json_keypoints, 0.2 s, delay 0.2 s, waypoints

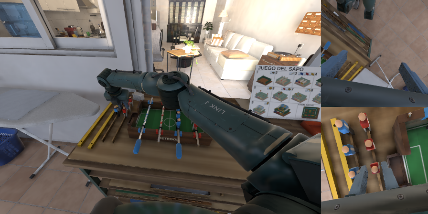R 660 -35 91, 29 -17 -94, -49 -87 0, 30. L 266 232 394, 0 0 -100, 0 100 0, 110. Base. Head -22 38. Camera 109 -32 482, 73 -30 -61, -37 -93 0
{"right": {"points": [624.5, -14.3, 203.4, 672.1, -12.8, 90.5, 647.5, -56.2, 90.6]}, "left": {"points": [266.3, 231.6, 513.7, 266.3, 296.6, 393.7, 266.4, 166.6, 393.7]}, "base": [0.0, 0.0, 0.000], "head": [-0.384, 0.661]}

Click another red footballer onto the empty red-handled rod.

{"right": {"points": [623.7, -14.1, 184.1, 671.8, -12.7, 71.4, 647.7, -56.4, 71.6]}, "left": {"points": [266.2, 231.5, 513.7, 266.2, 296.6, 393.7, 266.3, 166.6, 393.7]}, "base": [-0.2, 0.1, 0.000], "head": [-0.382, 0.661]}
